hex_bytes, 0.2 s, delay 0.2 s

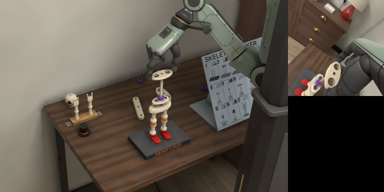R 93 903 1362, 0 100 2, -85 1 -52, 54, tips 19 8 149, 20 108 150, 8 54 76, -13 51 67. Base. Camera 1216, 2 60 80, 100 -3 0

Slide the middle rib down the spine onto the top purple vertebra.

7FE80382D800800800A8F800800800800800800800800800800800800800800800
